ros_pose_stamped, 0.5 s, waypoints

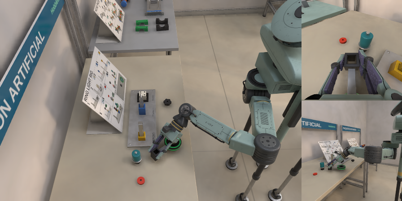R 742 216 906, 66 48 -58, 59 -81 0, 35. Camera 759 851 1979, -1 -67 -74, -100 6 -4
pose: {position: {x: 0.7420, y: 0.2160, z: 0.9062}, orientation: {x: -0.844, y: -0.277, z: -0.437, w: 0.144}}
gripper: {position: 0.0355}

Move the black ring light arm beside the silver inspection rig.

pose: {position: {x: 0.7420, y: 0.2156, z: 0.8891}, orientation: {x: -0.845, y: -0.278, z: -0.433, w: 0.147}}
gripper: {position: 0.0577}
